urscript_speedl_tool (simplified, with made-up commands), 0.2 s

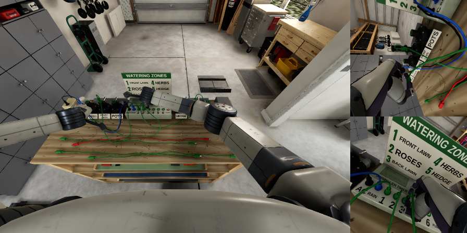R -174 560 501, -18 98 0, 0 0 100, 8, tips 18 31 106, 18 63 108, 6 44 73, -10 41 64, -21 39 57. L -484 498 350, -64 77 0, 0 0 -100, 2, tips 18 -35 107, 18 -59 109, 7 -45 62, -10 -43 56, -22 -42 51. Base. Head 0 53. Camera 1521, 0 80 60, 100 0 0

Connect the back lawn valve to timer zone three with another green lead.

right: speedl(in_tool([-0.002, 0.003, -0.017, -0.02, -0.22, 0.00]), a=5)
right: rq_move(234)
right: set_thumb([0.000, 0.000, 0.000])
right: set_index([0.000, 0.000, 0.000])
right: set_middle([0.001, -0.001, 0.005])
right: set_ring([0.000, 0.001, 0.007])
right: set_little([-0.001, 0.000, 0.007])
left: speedl(in_tool([0.000, 0.000, 0.000, 0.00, 0.00, 0.00]), a=5)
left: rq_move(255)
left: set_thumb([0.000, 0.000, 0.000])
left: set_index([0.000, 0.000, 0.000])
left: set_middle([0.000, 0.000, 0.000])
left: set_ring([0.000, 0.000, 0.000])
left: set_little([0.000, 0.000, 0.000])
set_base([0.000, 0.000, 0.00])
set_head([0.00, 0.00])
